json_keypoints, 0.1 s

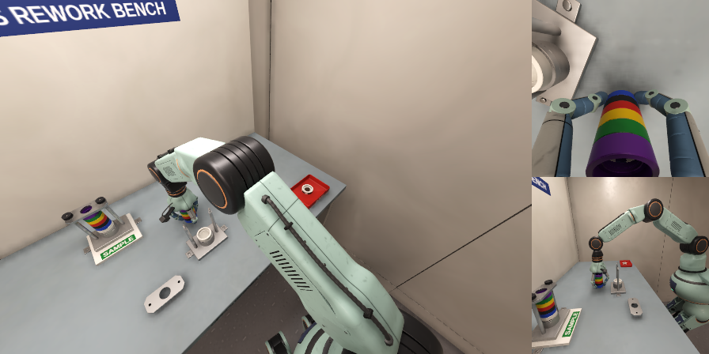R 549 260 887, 0 0 -100, 95 32 1, 44, tips 0 -29 146, 26 16 146, -26 16 146. Base. Camera 48 175 1515, 64 -31 -70, -43 -90 0
{"arm": {"points": [548.9, 259.3, 1007.3, 519.2, 249.5, 887.1, 579.6, 269.8, 887.5], "thumb": [0.0, -28.6, 146.1], "index": [26.0, 15.7, 146.1], "middle": [-26.3, 15.7, 145.9]}, "base": [0.0, 0.0, 0.000]}

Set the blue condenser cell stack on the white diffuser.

{"arm": {"points": [522.8, 250.4, 1043.5, 500.2, 243.0, 923.4, 546.6, 258.5, 923.6], "thumb": [0.0, -12.8, 140.1], "index": [6.1, 3.1, 137.1], "middle": [-8.0, 4.8, 137.5]}, "base": [0.0, 0.1, 0.000]}
